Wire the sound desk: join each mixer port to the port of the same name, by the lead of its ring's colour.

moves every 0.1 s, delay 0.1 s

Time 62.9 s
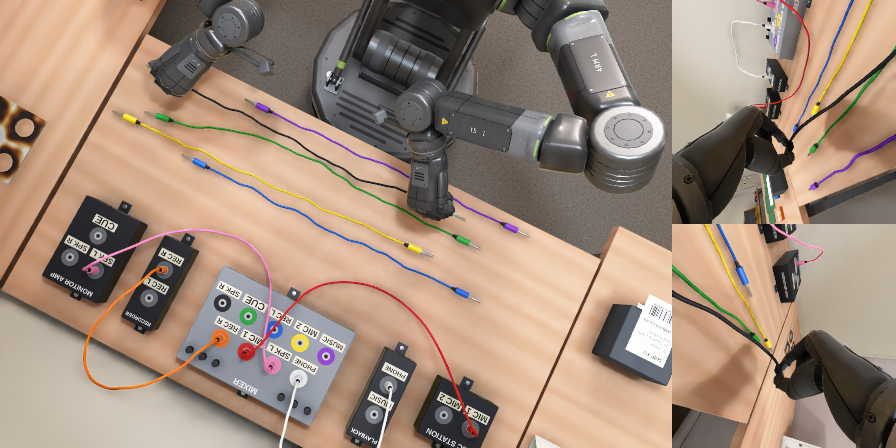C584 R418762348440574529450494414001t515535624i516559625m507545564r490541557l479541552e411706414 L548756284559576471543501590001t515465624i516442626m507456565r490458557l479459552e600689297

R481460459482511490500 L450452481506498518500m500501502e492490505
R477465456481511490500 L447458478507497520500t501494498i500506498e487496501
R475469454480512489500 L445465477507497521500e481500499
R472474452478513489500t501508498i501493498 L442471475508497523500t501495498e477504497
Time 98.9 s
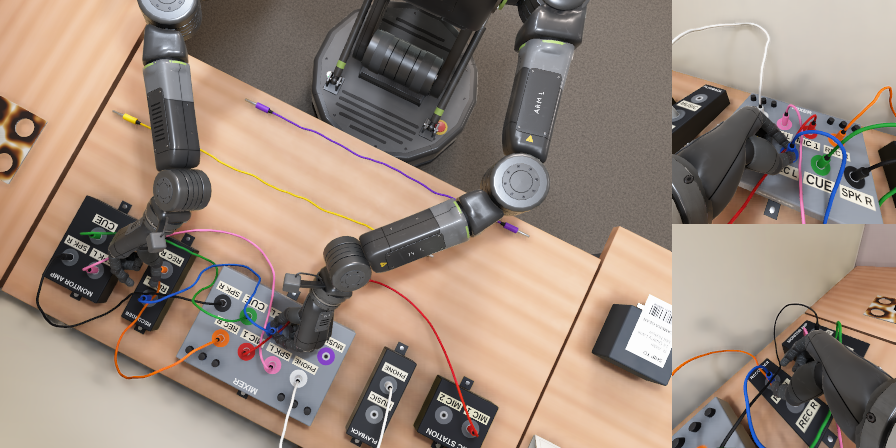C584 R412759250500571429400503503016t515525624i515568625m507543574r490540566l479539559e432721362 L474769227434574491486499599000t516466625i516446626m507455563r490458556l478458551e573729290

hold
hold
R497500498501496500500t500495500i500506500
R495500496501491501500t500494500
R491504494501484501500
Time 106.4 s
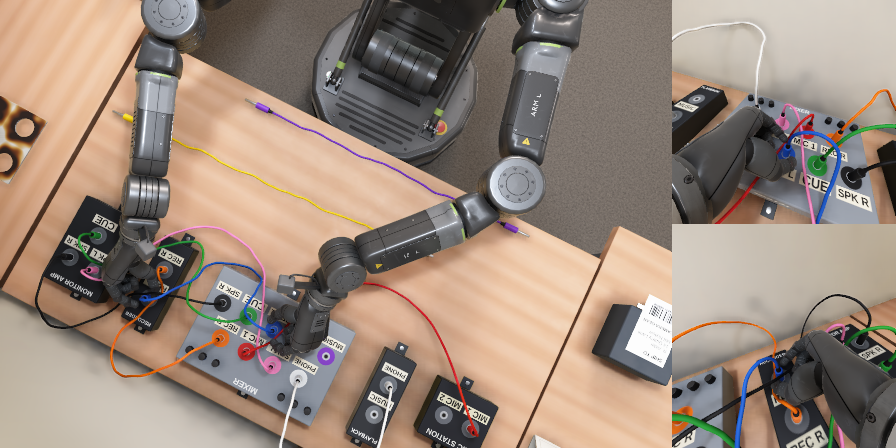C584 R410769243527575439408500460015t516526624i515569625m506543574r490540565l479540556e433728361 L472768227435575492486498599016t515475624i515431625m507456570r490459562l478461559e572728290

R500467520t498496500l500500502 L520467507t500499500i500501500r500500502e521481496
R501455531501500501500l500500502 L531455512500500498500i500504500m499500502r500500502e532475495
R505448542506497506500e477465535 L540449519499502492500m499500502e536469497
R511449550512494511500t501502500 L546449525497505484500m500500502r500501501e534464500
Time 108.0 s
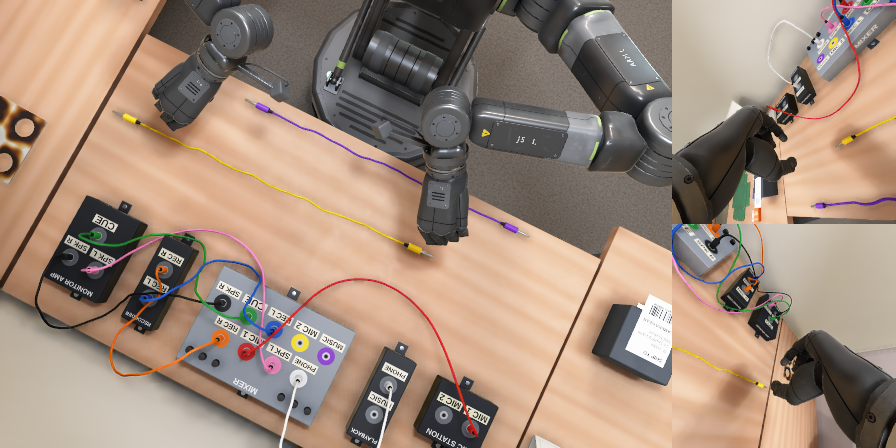C584 R435739327456588517445488418015t515526624i515568625m506543574r490540566l479539560e420689400 L548738276541588478531509595016t515475624i515431625m506457574r490460566l478461559e614690299

R523552548520491517500 L543553532497507474500e489497498
R518559539517493514500 L535560526497506478500e478514486
R513559526512495509500 L523559517498504486500e473523482
R508553516507498505500 L514553511499502492500e475526482
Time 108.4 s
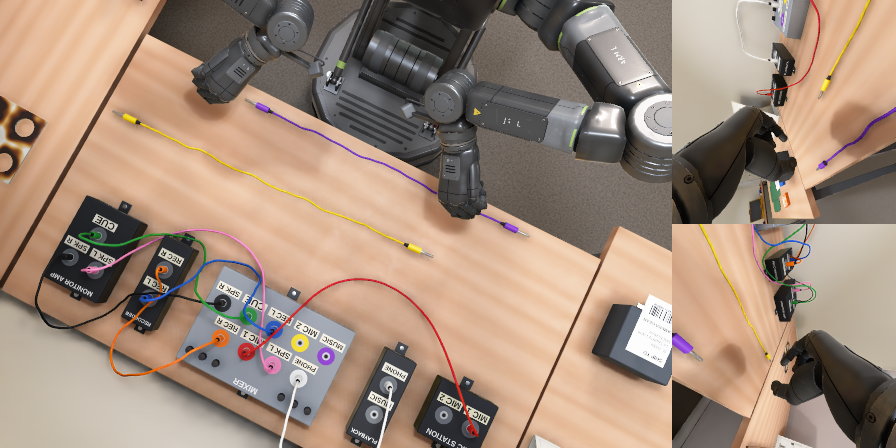C584 R442758345435570530456498410015t515526624i515568625m506543574r490540566l479539560e422690392 L565758288565570469541502591016t515475624i515431625m506457574r490460566l478461559e611688299

R504537507 L506537505e481522488
R502525504 L503524504e488515492
R501512502 L501511502
hold
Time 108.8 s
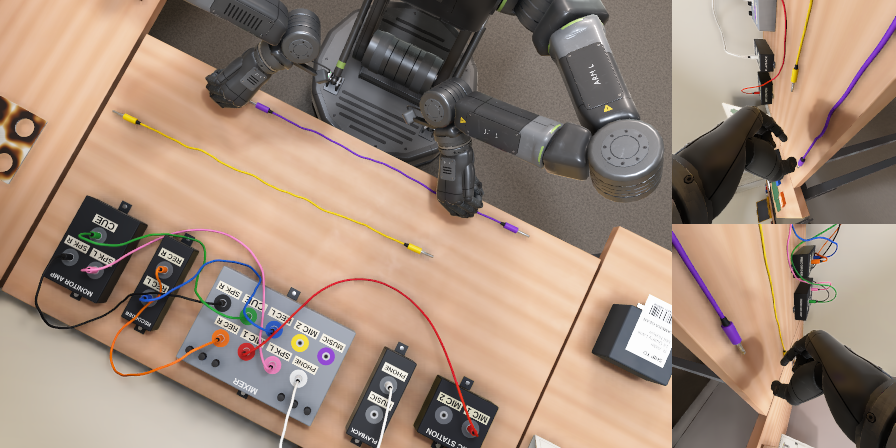C584 R443772348433567532457500410015t515526624i515568625m506543574r490540566l479539560e424698381 L567772290567567468542500591016t515475624i515431625m506457574r490460566l478461559e603697294

hold
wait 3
R501498501 L499500500
hold
R501498502
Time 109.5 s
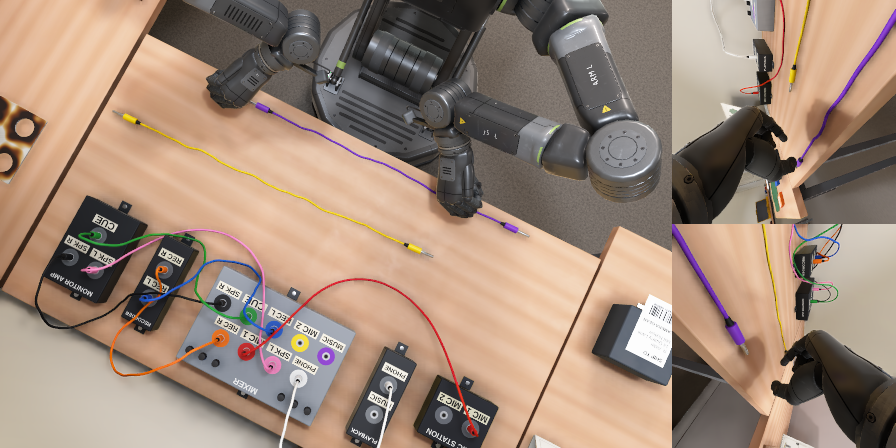C584 R443773348433567532457500410015t515526624i515568625m506543574r490540566l479539560e424699380 L567772289567567469542500591016t515475624i515431625m506457574r490460566l478461559e603697294

hold
hold
hold
B500504500
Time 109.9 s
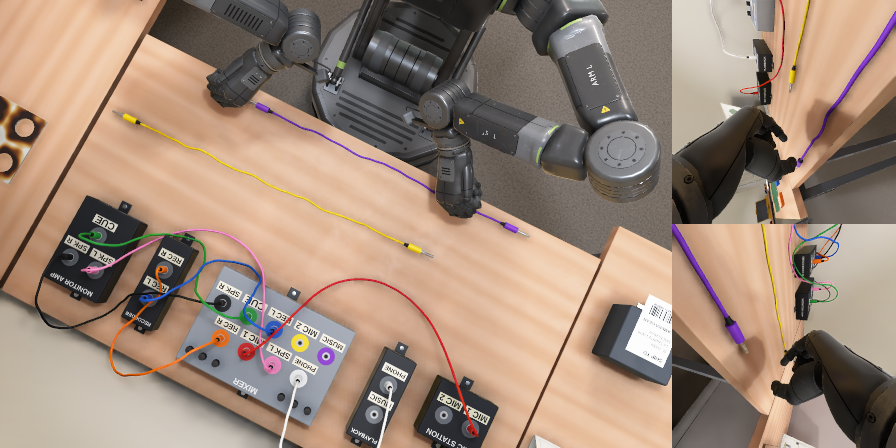C584 R443772348433567532457500410015t515526624i515568625m506543574r490540566l479539560e424699380 L567772289567567469542500591016t515475624i515431625m506457574r490460566l478461559e603698294

B499516499
B499532499
B498544498
R506497497 B498547498
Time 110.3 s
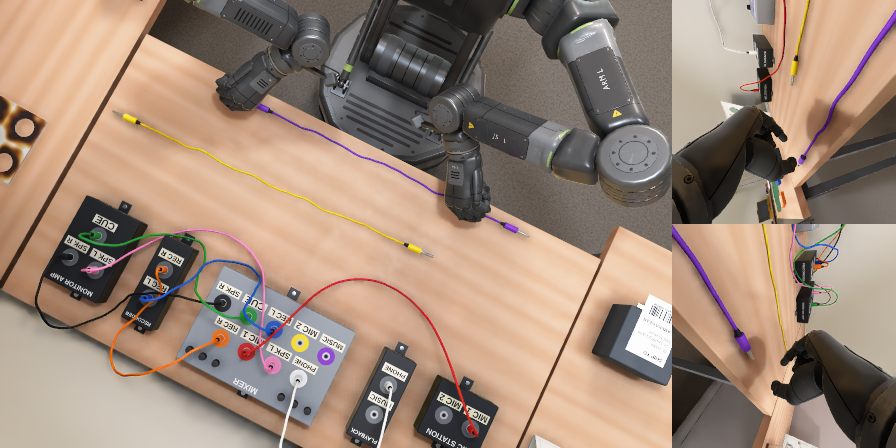C584 R450773345434568532456500410015t515526624i515568625m506543574r490540566l479539560e429699378 L574772286568567468542500591016t515475624i515431625m506457574r490460566l478461559e608698291

B498542498
B499529499
hold
hold
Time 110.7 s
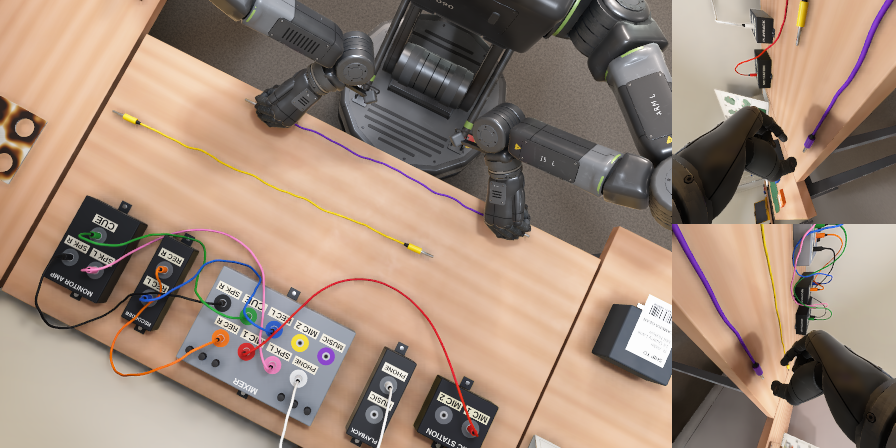C584 R466772338433566533456500410015t515526624i515568625m506543574r490540566l479539560e445699372 L590773279567568468542500591016t515475624i515431625m506457574r490460566l478461559e624698284

hold
R500499501500499500500
hold
hold
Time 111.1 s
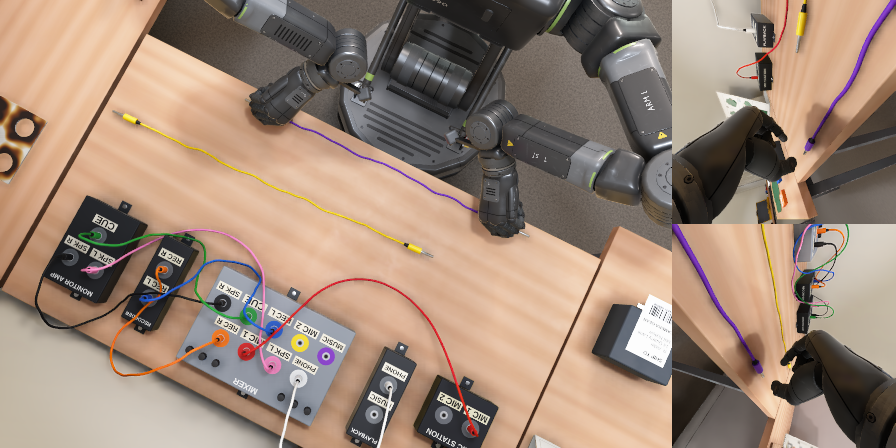C584 R464772339433567532456500410015t515526624i515568625m506543574r490540566l479539560e445699372 L587772280567567468543500590016t515475624i515431625m506457574r490460566l478461559e623698284

hold
hold
hold
hold
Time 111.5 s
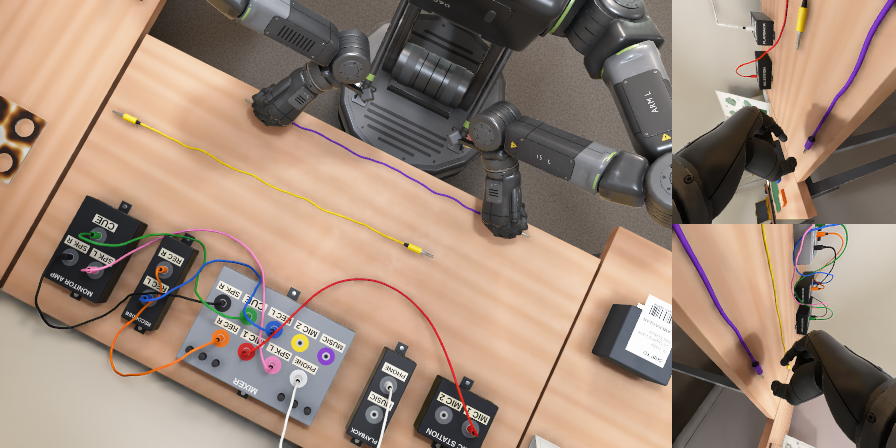C584 R464772339433567532457500410015t515526624i515568625m506543574r490540566l479539560e445698372 L588772280567567468543500590016t515475624i515431625m506457574r490460566l478461559e624698284

R501499501 L501499501
R501501501t500502500i500498500 L501501501t500498500i500502500
R500509501t500503499i500497499m500500499r500500499l500500499 L500509500t500497500i500503500
R499517501t501508498i501493498m500500497r500500497l500500498 L499517500500501500500t501492498i501507498m500500497r500500498l501500498
R499523501t500499500i500500501m499500500r499500500l500501500 L499522500t500501500i500501500m500499500r500499500l501500500
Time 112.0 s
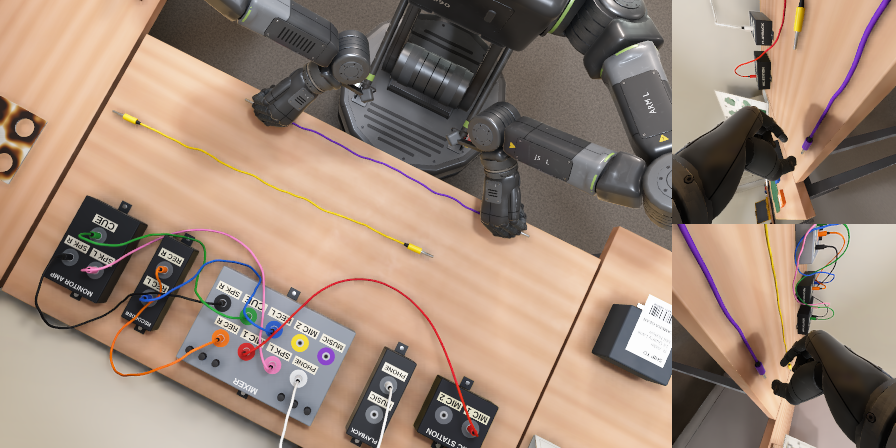C584 R464775339433567532457500410012t515528624i515566625m506543574r490540566l479539559e445699371 L588775280567567468543500591012t515472624i515433625m506457574r490460566l478461559e623698283

R500523501t500502500i500499500m500500501r499500500l500501500 L500522501t500497500i500503500m500499500
R501518501t499498501i499502501r500500502l500500501 L501517501t499501501i499499501m500500502r500500501l500500501
R501510501t500505501i500496500r500500501 L501511501t500494501i500505501
R500504501t500503501i501492501 Lt500496500i500503500
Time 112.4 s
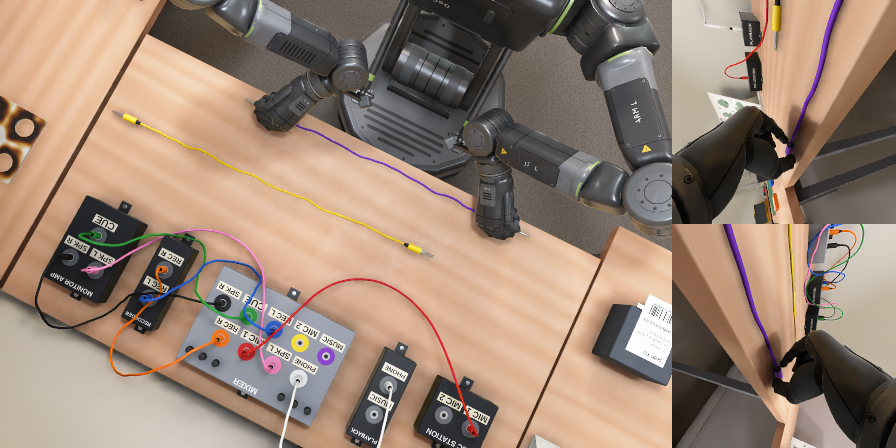C584 R464783339433567532457500410010t515530624i515565625m506543574r490540566l479539559e445705367 L588783279567567468543500590009t515470624i515435625m506456574r490460566l479461559e620705281

R500502501t500504500i500496500 L500502501t501495500i501505500
Rt501505500i501493500
Rt501506499i501492498r500500499 Lt501493498i501510498m500500499r500500499l500500499
Rt501510497i502487496m500500497r500500497l500500498 Lt502487496i503515495m500500497r500500497l500500497
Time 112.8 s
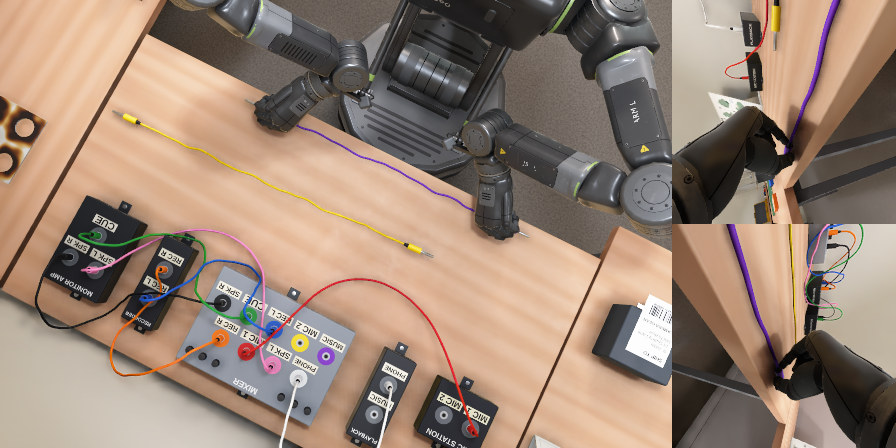C584 R464783339433567532457499410004t514534625i515562627m506543574r490540566l479539560e446706367 L587783279567567467543501590004t514466624i515437626m506457574r490460566l479461559e619705281

Rt502515495i503481494l501500497 Lt502486495i503517494l501500497
Ri503482494m500500497r500500497 Lt501489496m500500497r500500497
Rt501511496m500500497r500500497l501501497 Lt501490497m500500497r500500497l501499498
Rm500500497r500500497 Lm500500497l501499498
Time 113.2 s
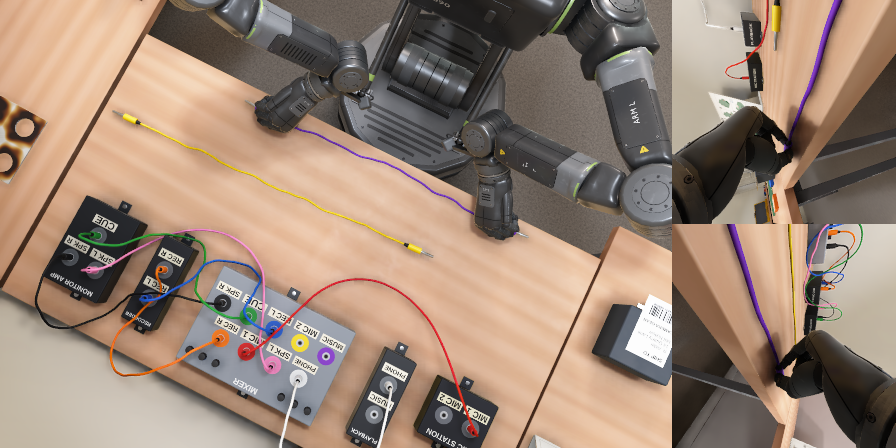C584 R464783339432567531457499410000t515539623i515561626m506544571r490540563l479539557e446706367 L587783279567567467543502590000t515461623i515439626m506456571r490460563l479461556e619706281

R502497502m500500497r500500497l500500498 L501497503m500500497r500500497l500500498
R503489501t501510497i503483494m500500497r500501497l500500498 L499489503m500500497r500500497l500500498e502490503
R505472497500501498500 L496472501501499501500e507479506
R507454492498501497500t501509497i502489496m500500497r500501497l500501498 L491453499500498503500t501493498i501510497m500500497r500499497l500499498e515467511
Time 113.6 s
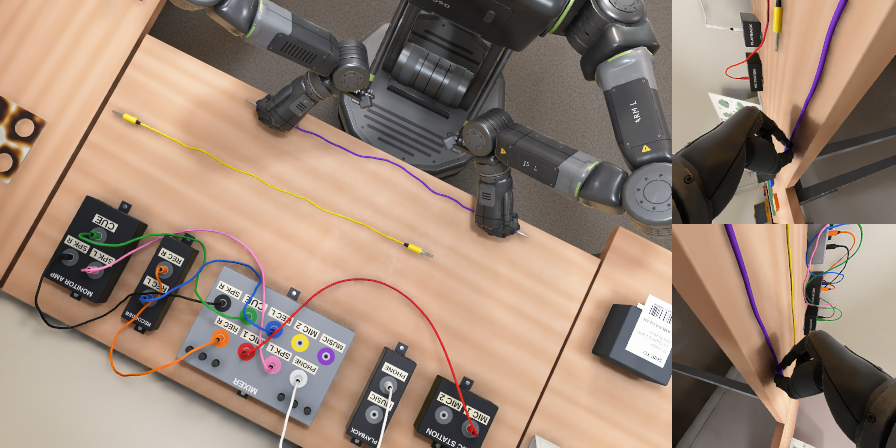C584 R465781339433567532457500410000t515537624i516559626m507544567r490540559l479540554e446705367 L587781279567567468543500590000t515463624i516440625m506456567r490460559l479460553e620704281

R510442483495502495500t501506498i501494498m500500497r500501498e504461521 L486441494500496507500t501496499i501506499m500500497r500499498e520465515
R511437475493502493500m500501498l500501499e510454522 L482437487499495510500m500499498r500498499l500499499e522465518
R512436465491503490500r500501500e512459519 L477438479498493514500e518462521
R513442458490503488500m500500501e510473513 L474443473498492516500e512468519
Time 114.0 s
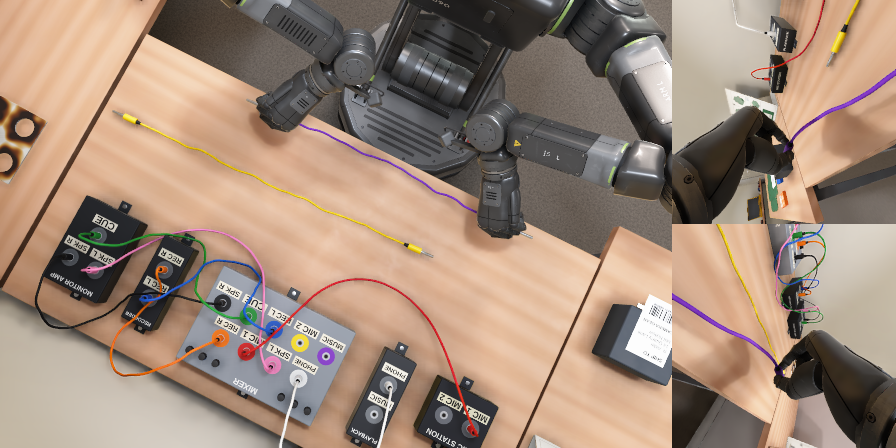C584 R469759331439574529454497411001t515536624i516559626m507545564r490541557l478541552e447691374 L581759276561573470538506592001t515464624i516440626m507456564r490459557l478459552e626691287

R513449451488503487500 L470448466498491518500
R513455446487503486500 L469455461497490520500
R513461441486504485500t500507498 L468461457497489522500m500501501r499500501l500500501
R513466438485504484500t500508498i501493498 L467467454497489523500t501494498i501507498e491502497
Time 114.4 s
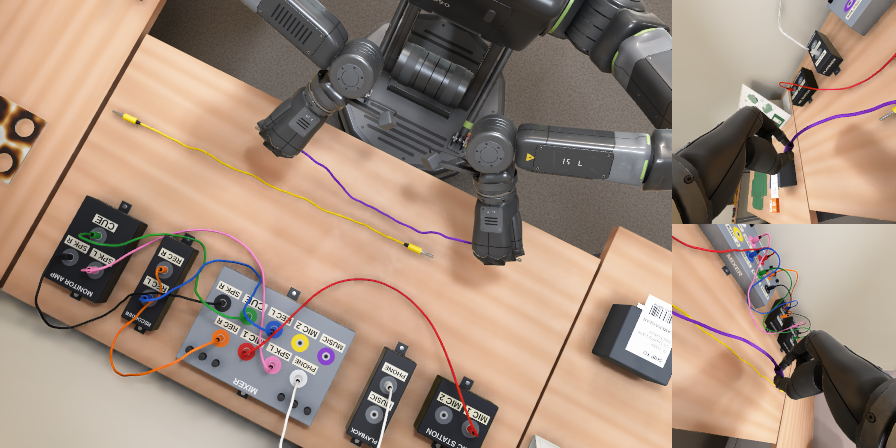C584 R475740311456588519449493414001t515536624i516559626m507544565r490542557l478541552e451683376 L569740262545586475523516596001t515464624i516440626m507455564r490458557l478459552e630683292

R513472436484504483500t500509497i501491497m500500499 L466472453496488523500t501493497i501508497e485502496
R513477435483504482500t501511497i501490497m500501498r500501499l500501499 L466477451496488524500t501492497i501509497m500499499r500499499l501500499
R512483434483505482500t502512496i502488496 L465482449496487525500t501490496i501511496r500499498
R512487432482505482500t502513496i502487496 L465487448496487526500t502487496i502512496m500499498
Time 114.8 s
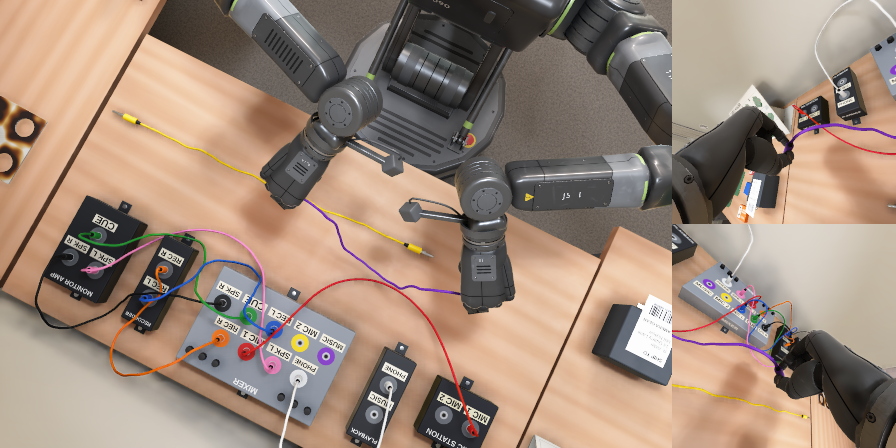C584 R481730285479598502442489419000t515537624i516559626m507545564r490542557l478542552e456684368 L555730243520595476500524597001t515464624i516441625m507456564r490458558l478459552e625684290

R512492431482505481500t502514495i503485495 L464492447495486527500i502513495l500499499
R511497431481505480500m500500499r499500499 L464497447495486528500t502487496
R511503432480505479500i502486495 L465503447495485529500e467521490
R510509433479506479500t501513496 L465508448495485530500
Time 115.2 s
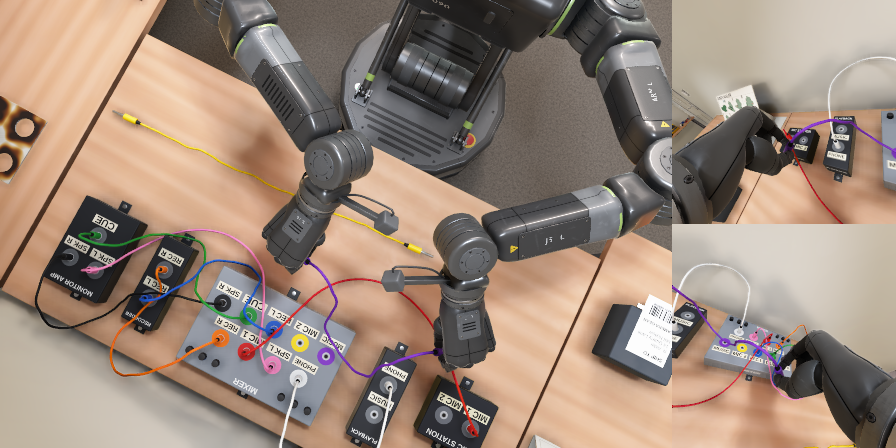C584 R487727257504598480434488426000t515537624i517559626m507545563r490543556l478542551e462690356 L540727221490596472473524593000t515463624i516441625m507455563r490457556l478458551e615690286

R511516434479506478500 L466515450495485531500
R510524437479506478500 L467524452495485531500
R509536443481505480500t501512496i502488496 L470535456496486528500
R508548452484504484500t501511496 L474547463496488522500e462540499
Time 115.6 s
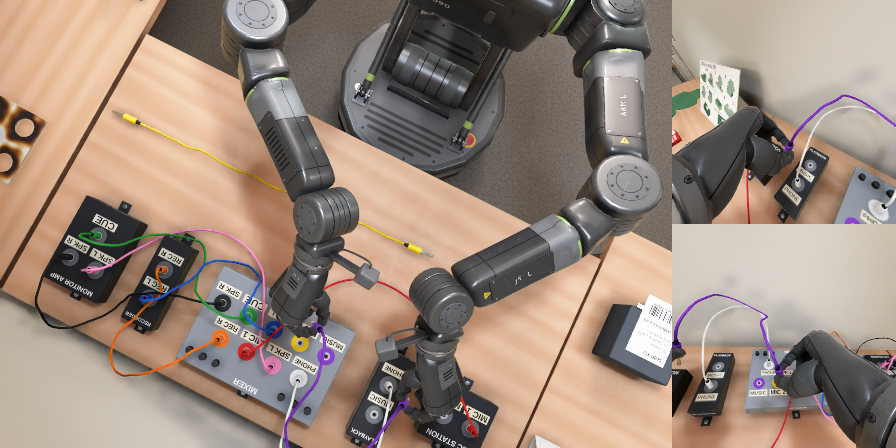C584 R493733230530584455425491434000t515537624i516559626m507545563r489543556l478542551e469702344 L527733200460583462447513584000t515463624i516441625m507455563r490457556l478458551e602701282

R506554467490503490500i502489496 L482553476497492514500e469537500
R504553482t501510497 L489553488e480533501
R503543494498501499500 L495543496e488527501
R502531500t501511497 L498530501t502489496i502511496e493518501
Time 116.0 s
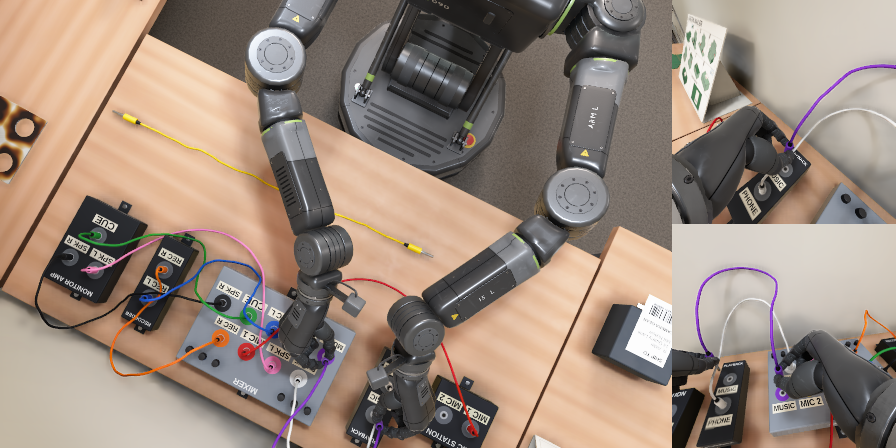C584 R495752217538575445422494438001t515536624i516559626m507545563r489543556l478542551e476717337 L520752190451575455438506578000t515463624i516441625m507455563r490457556l478458551e591714282

R501516502t501508497i501493498 L500515502t501493498i501506498
Rt501507498i501494499m500499501r500500501 L500506503t500495499m500500501l500501500
Rm500499502l501499501 L500501502r500500501l500501501
Rt500506498i501493498r500500502
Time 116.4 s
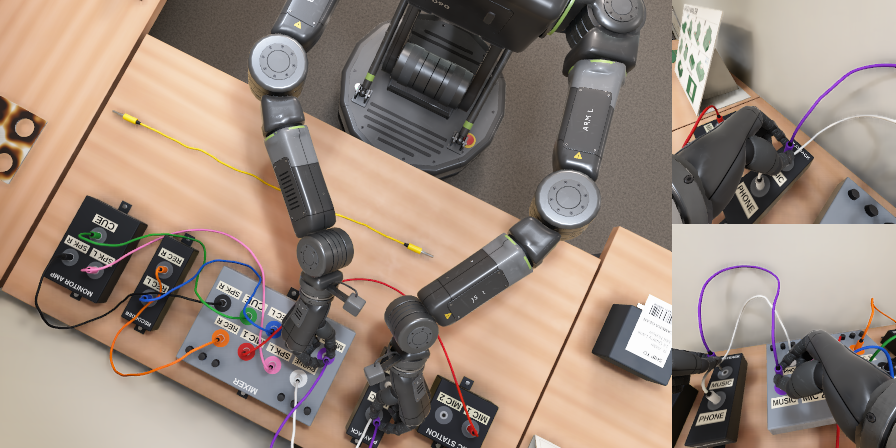C584 R496758217538574445422493438001t516537624i516560626m507545563r490543556l478542551e476722336 L520759190451575455438506578001t515464624i516440625m507455563r490457556l478458551e590719281

Rm500500502l501499501 Lm500501501
Rt500504499i501494498l501500501
Rm500500502r500499501l500500502
Rt500506498r500499501 L500498503
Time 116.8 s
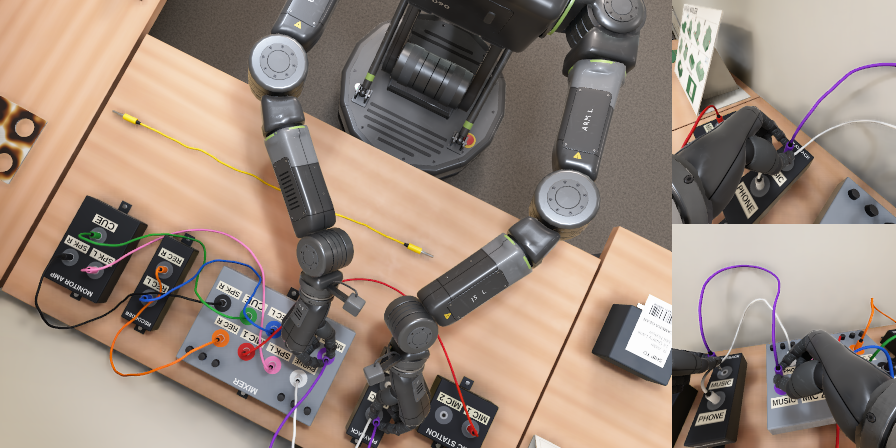C584 R495759217538574445422494438001t516536624i516559626m507544565r490542558l479541553e476722336 L520759190451575455438506578001t515464624i516441625m507456564r490457557l478459552e589719282

hold
hold
Rl501500500
Ri501493498
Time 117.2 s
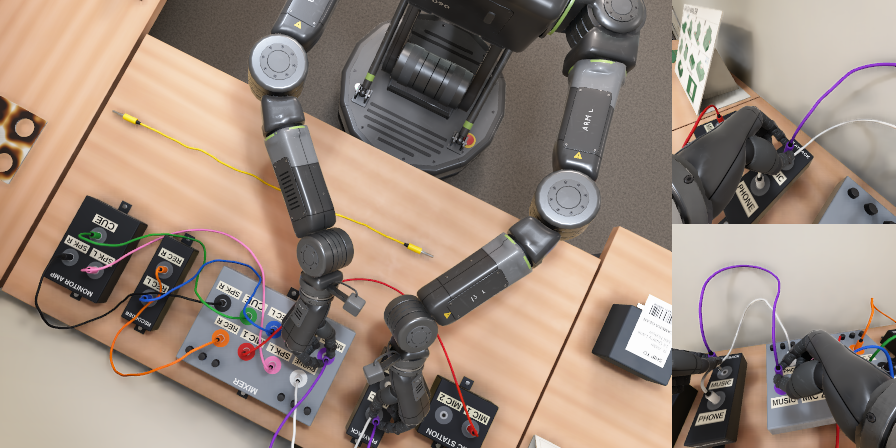C584 R496759217538574445422494438001t516536624i516560626m507544566r490542559l478541554e476722336 L520759190451575455438506578001t515464624i516441625m507456564r490457557l478459552e590719282

Rt500507498m500500499l501500499
R500499502r500501499 L500499502500500501500
R500502502 L499501502
R500504502 L498504501500500501500
R500506502 L499505501500500502500
R500506502 L500506501501500503500
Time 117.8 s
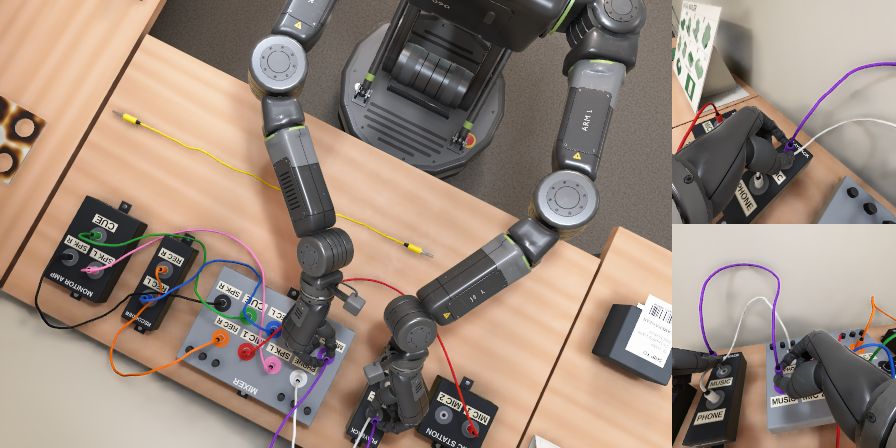C584 R496760217538574445422493438000t516537624i516560626m507544566r490542558l479541553e476722336 L519760190450574455438505578001t515464624i516441625m507456564r490457557l478459552e589719282

R500508502500500499500 L502508502501500504500
R500508502501500499500 L503509501501500505500
R499505501 L503506501
hold
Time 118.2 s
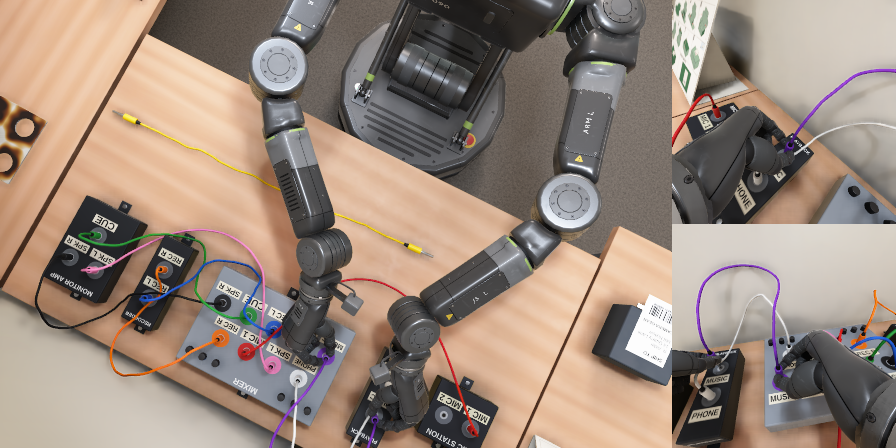C584 R495763217538574445422495438000t516537624i516560626m507544566r490542558l479541553e476724336 L520763190446572456437500578001t515464624i516441625m507456564r490457557l478459552e591721281

R500499502
hold
R500499502
hold
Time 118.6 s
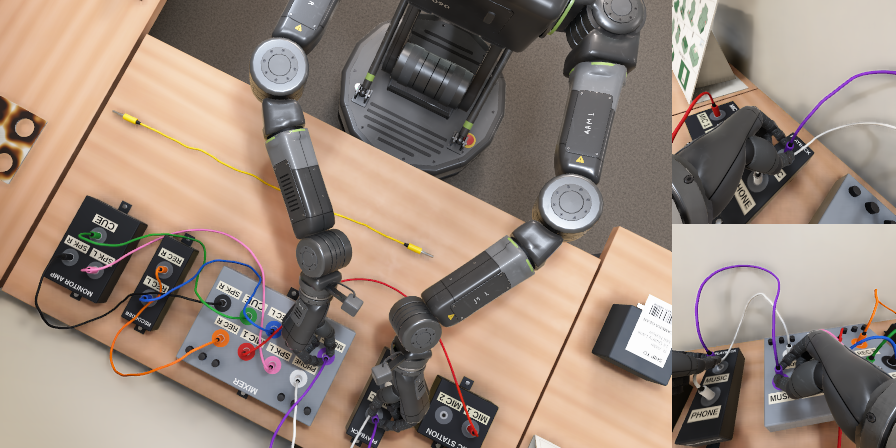C584 R495764217538575445422495438000t516537624i516560626m507544566r490542558l479541553e476724336 L520763190446571456437500578001t515464624i516441625m507456564r490457557l478459552e592722281

Rt500508498i501492498 Lt501493498i501508498m500500501r500501501l501500501
R500501501t500512496i501487496m500500499r500500499l500500499 L501501501501500501500t501489496i502512496l501500500
R500505501t501513496i502486495m500500498 L501505501502500503500t501487496i502514496m500499499r500500499
R501510501501500500500t500514496i502485495r500501498l500501499 L501510501503500503500r500499498l500500499
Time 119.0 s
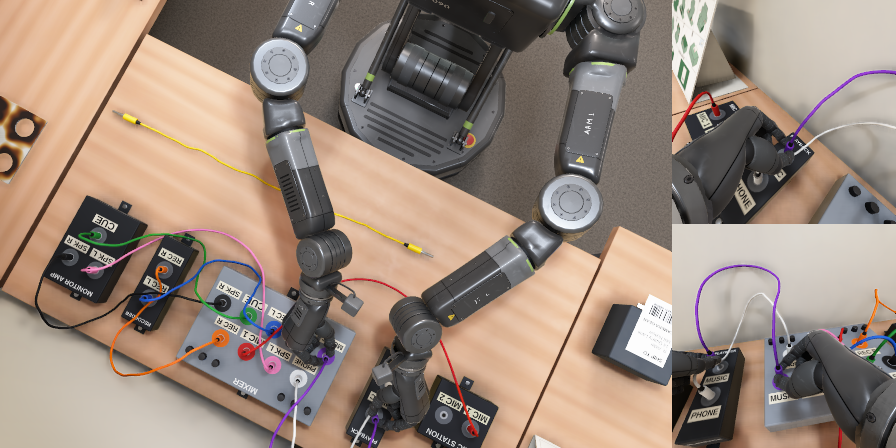C584 R495764217538574445422495438000t516537624i516559626m507544565r490542558l478541553e477724336 L520764190445571457437499578000t515463624i516441625m507456565r490458558l478459552e592722281

R501514501t501515494i503484494m500501498l500501499 L501515501t501486495i502515495m500499498
R501517501t501518493i503482493 L500518501t502482494i504519493
R500520501t501521491i504479491 L499520501t502479492i504521491
R501519500t501523490i504476489 L498520500501500500500t502477490i504524489
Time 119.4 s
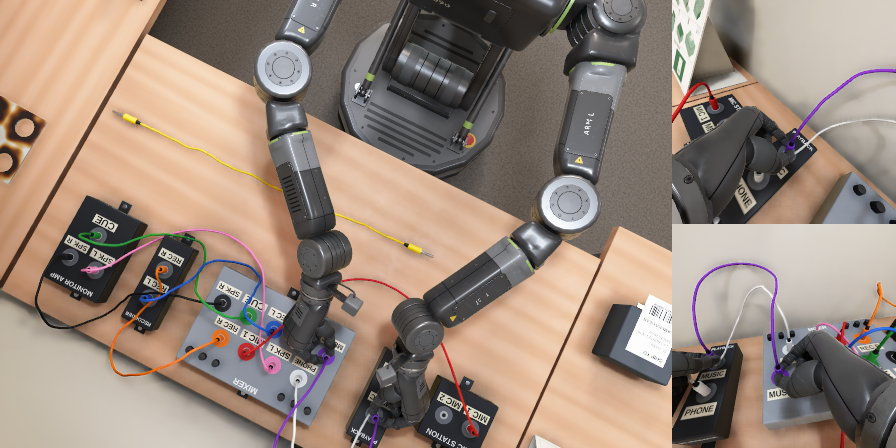C584 R495768217538575446422495438000t516538624i516559626m507545563r490543556l478542551e478727336 L520768190443571458437496578000t516463624i518442626m507455563r490457556l478459551e592724281

R501517500t501525489i505473488 L497518500t502474488i502526487l500499499
R502517499t500527487i504470485 L497517499t501472487i502529485
Rt500526488
Lt501472487i505528486
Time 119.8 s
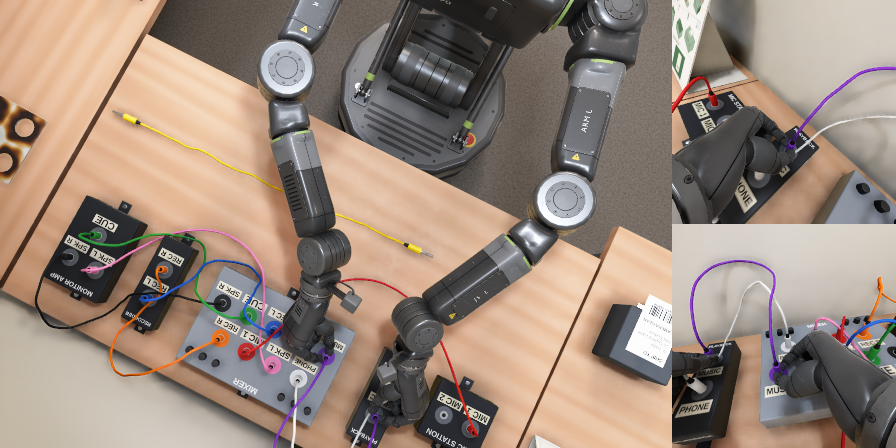C584 R495770218538574445422494438000t519539623i516559625m507545563r490543556l478542551e478729335 L521769190443570457437496578000t518462624i517442625m507455563r490457556l478458551e591727281

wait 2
R502508498t500515495i503483494 L496510498t500475489i504526488l500501501
R502504498t500501500i500498500 L496504499t499488495i502513494m500502503r500502502l501502502
R502501498t500499500i500501500 L496501499t497505500i499497499m499501508r500502507l501501504
R502498498t500499500i500501500 L497498499t497512501i498490500m499501507r500502508l501501505
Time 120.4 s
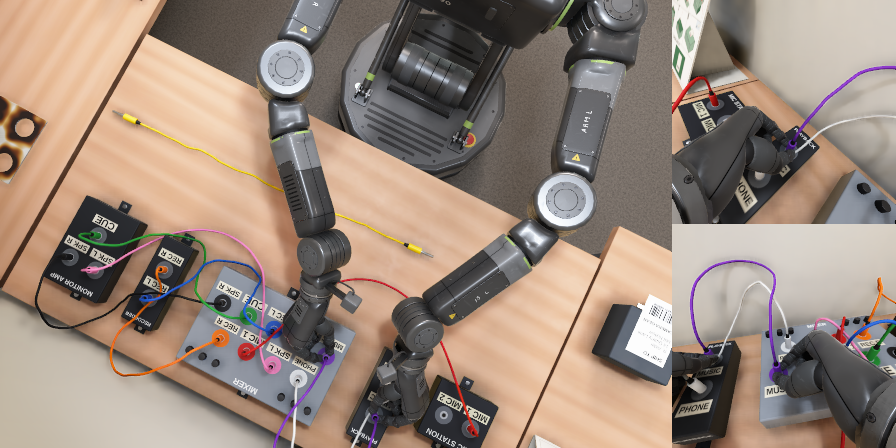C584 R495770218538574445422494438000t519538624i516559626m507545563r490543556l478542551e478729335 L521769190443570458437496578000t518463624i517442625m507455564r490458557l478459551e591727281

R503497499t500499499i500502499 L497497499t497513501i498489501l500501504
R502496501t500499499i499504500 L499494501t498512501i499491501m500500502r500500504
R500489504t499493500i499509500m500500502r500499502l500499501 L503490505t499508500i500497500m500500502l500500502e504491499
R496480509t498490500i499509500m500499506r500498506l501497503 L507483508t499505500m500500502
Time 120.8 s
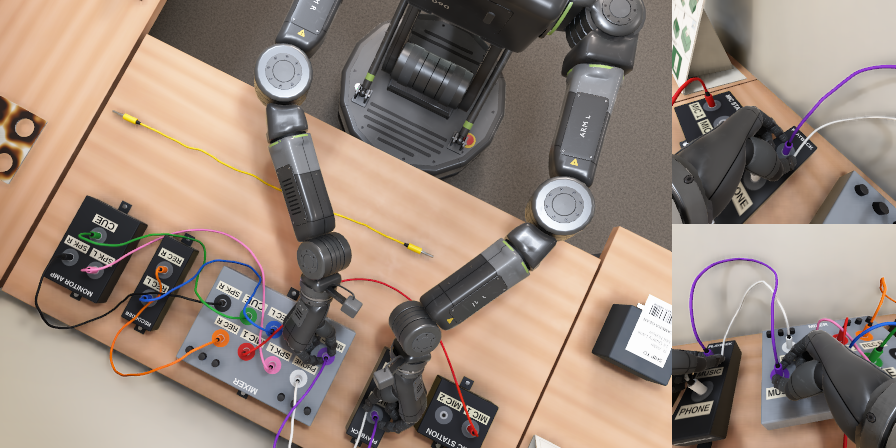C584 R495770217538575446422496438004t518535624i516561625m507545563r490543556l478542551e478728335 L520769189443571459437495578015t515474624i515432625m506456571r490460565l478460557e591726281

R489465518t498492501i500505500m499499504r500499504l500499503 L511471513t500499500i500501500m500500502l501500502
R482455526501500501500t498496500i500501500m499499507r500497504l501499505 L514462519500501499500t501497500i500501500m500500502
R473449535503499504500i500499500m499501504r500498504 L515458525500503495500t501496500
R468450542507497508500t499500500m500501504l501499504 L514460529501506490500l500501501e523471500
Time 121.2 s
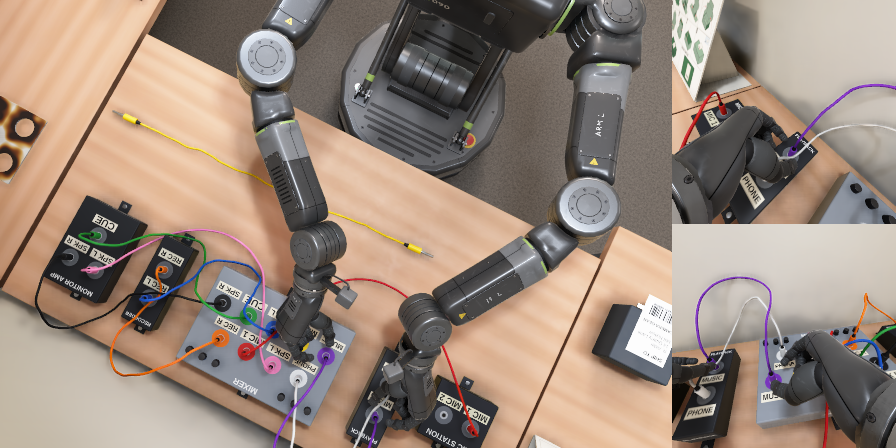C584 R492758222538575446422495438016t516526624i515569625m506544568r490541561l478540555e470721340 L523760193443571458438496578018t515477624i515431625m506457573r490460566l479460559e599719279

R463454547510496511500m500500502l500500502 L512464532502509483500e516470503
R461459550513495514500i500499500m500500502r500501501l500500502 L510467533502511479500e510470505
R459467552514495516500r500501501 L509473535502512476500e505473506
R457471553515495518500m500500502r500501501 L508477536502513475500
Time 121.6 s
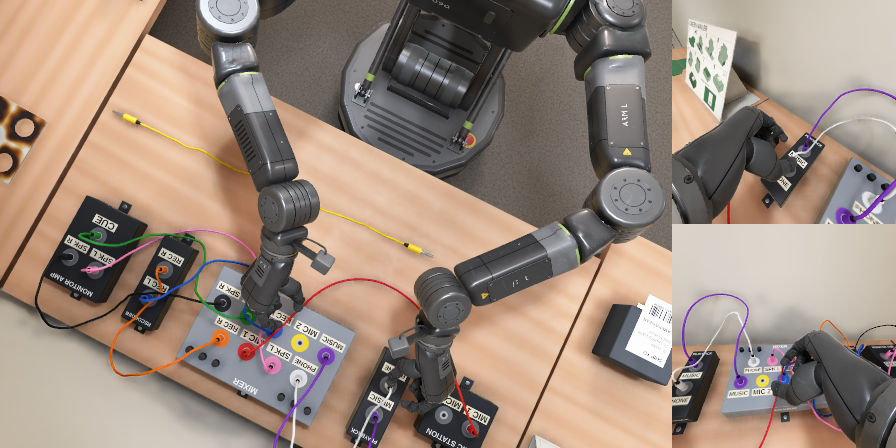C584 R478741239529585456425491434016t515525624i515569625m506544572r490539565l479539559e457707352 L528746205454582465446505584015t515474624i515431625m506457574r490460566l479461560e608707280

R456477554516495518500 L506482537503513474500
R456480555517494519500 L506486537503513474500
R456486556517494518500 L504489537503513474500
R455489556517495518500 L504492538502514474500e494482508
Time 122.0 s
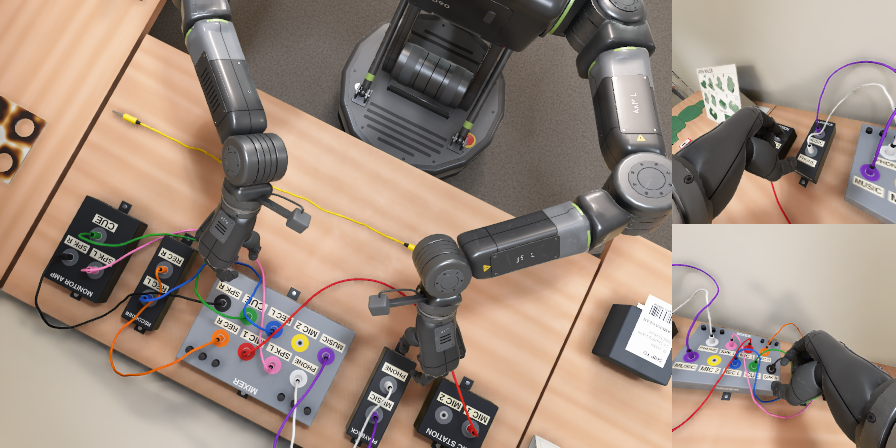C584 R460732260508597475432487427016t515525624i515568625m506544574r490540566l479539560e449698366 L532739220479594474465517592015t515474624i515431625m506457574r490460566l479461560e608698283

R454494557516495518500 L504495539502514474500e491481509
R454497557516495519500 L505498539502513474500
R455502556516495519500 L504502539503513475500
R456506555516495518500 L504506538503513475500
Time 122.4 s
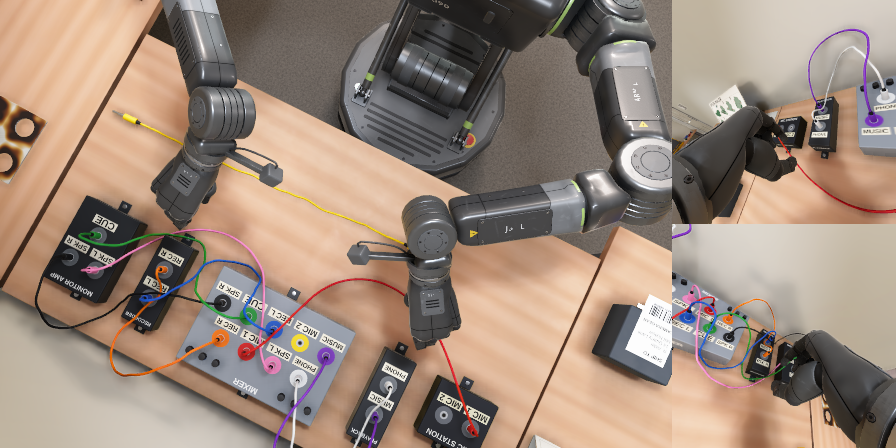C584 R440729283485599496441487420016t515525624i515568625m506544574r490540566l479539560e442695381 L534737235509597478490522597015t515474624i515431625m506457574r490460566l479461560e606690286

R457511555515495517500 L504510537502513475500
R457516554515495517500e489509540 L504514537502512476500e482492507
R458523554515496517500 L504520538502512476500
R460529552514496517500 L504524536502512477500
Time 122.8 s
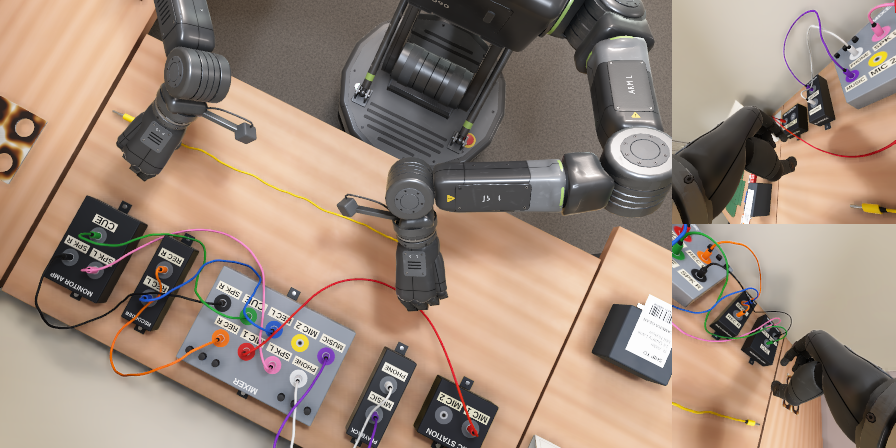C584 R421733304461591513449491414016t515525624i515568625m506544574r490540566l479539560e437698397 L536741249537590478514518597015t515474624i515432625m506457574r490460566l479461560e601687289

R463537548513496516500 L504531533502511478500
R465544543513496515500 L503537530502510479500
R471553537512496513500 L503544527502509481500e470515502
R477559530510497511500 L503548522502508485500e472519501
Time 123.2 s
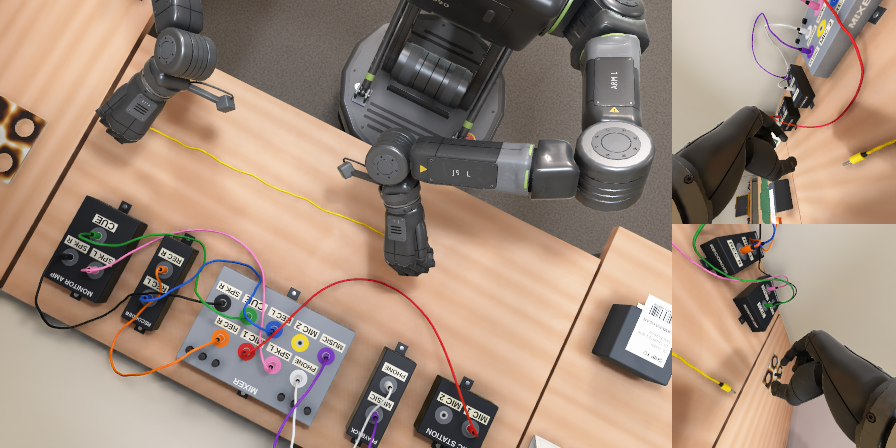C584 R405747324441577525456496410016t515525624i515568625m506544574r490540566l479539560e433707411 L538752263559576473533508594015t515474624i515432625m506457574r490460566l479461560e592688290

R485557521506498507500e497518509 L503547515502505490500
R492550512503499504500 L502541508501503495500
R497534505 L501528503
R500524503 L502520502
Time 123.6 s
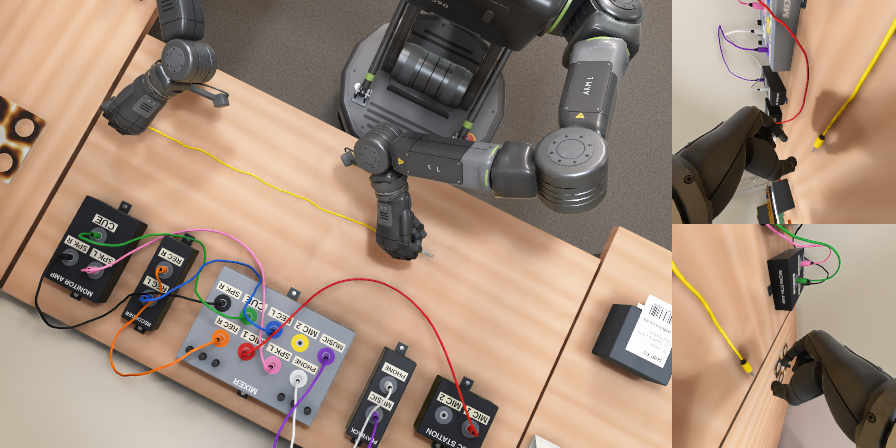C584 R396768333432567530459500409016t515525624i515568625m506544574r490540566l479539560e432714416 L538769269568567469541500591015t515474624i515432625m506457574r490460566l479461560e583696290

R501510501 L501509501
hold
hold
hold
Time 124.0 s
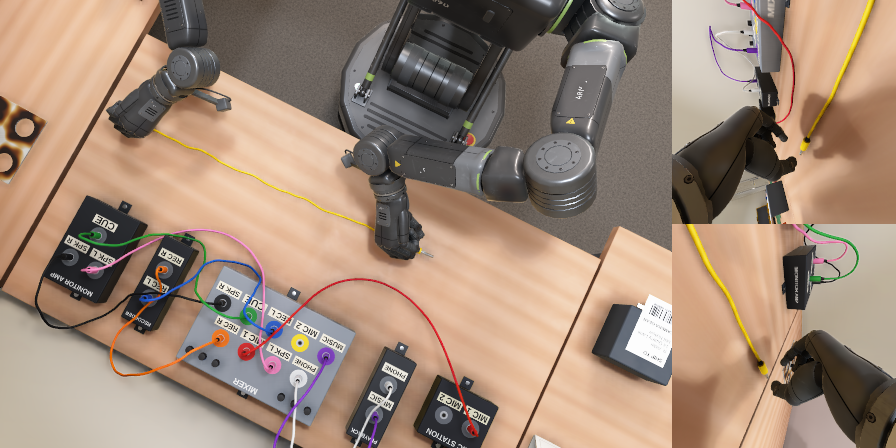C584 R396775333432567530459500409016t515525624i515568625m506544574r490540566l479539560e431716415 L538774269568567469542500591015t515474624i515432625m506457574r490460566l479461560e581699289

hold
L502499500
R502498499 L503499499
hold
R502498499 L502499499
hold
